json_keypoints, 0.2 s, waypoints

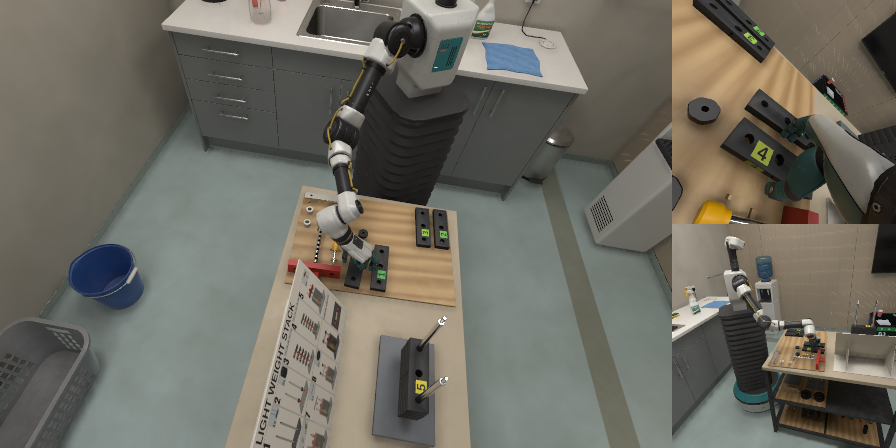R 468 -450 33, 7 -5 -100, 58 81 0, 73, tips 15 5 124, 23 92 125, 6 93 125, -10 40 66, -22 39 60. Base. Camera 967 -811 1048, -53 28 -80, 38 92 7
{"arm": {"points": [459.6, -443.9, 152.4, 441.3, -487.8, 32.8, 495.4, -412.1, 33.0], "thumb": [15.1, 4.5, 124.5], "index": [23.1, 92.1, 125.3], "middle": [6.1, 92.9, 124.8], "ring": [-10.0, 40.1, 66.3], "little": [-21.7, 38.8, 60.1]}, "base": [0.0, 0.0, 0.000]}

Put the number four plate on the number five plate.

{"arm": {"points": [457.8, -445.9, 147.6, 438.2, -491.2, 28.2, 494.1, -413.0, 28.0], "index": [24.2, 97.6, 124.4], "middle": [6.1, 93.9, 125.8], "ring": [-10.0, 40.1, 66.5], "little": [-20.9, 39.0, 59.7]}, "base": [0.1, 0.0, 0.000]}
